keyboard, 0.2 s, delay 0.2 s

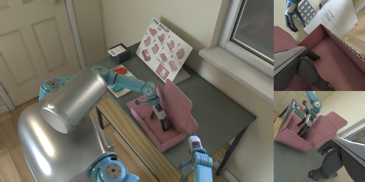R 270 1056 588, 18 94 29, -3 -29 96, 65, tips 15 7 124, 21 87 126, 4 87 125. L 122 1159 803, 2 100 -2, -64 3 77, 96, tips 17 12 123, 21 -100 126, 4 -106 124. Base. Camera 1173, 0 74 67, 100 0 0

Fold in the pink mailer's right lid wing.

R> d13 r4 w13 i1 e4 j7 x1
